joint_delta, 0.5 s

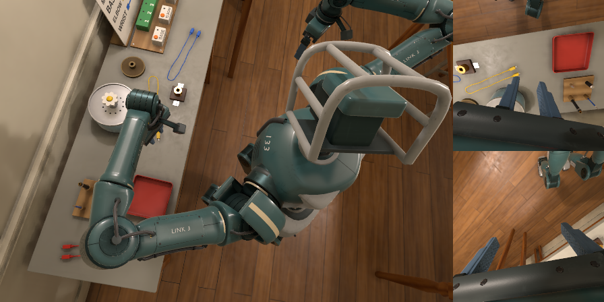R joints 34 129 -12 135 131 -85 28, 233 -345 300, 0 0 -100, 0 100 0, 110. L joints 134 47 -125 117 -64 78 -113, 391 205 237, 0 0 -100, -16 99 0, 32. Torso joints 355. Base. Camera 117 338 1026, 10 -29 -95, -75 -65 12

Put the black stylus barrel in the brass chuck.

R499500500500500500500500 L416634515382399564349500 B500500500
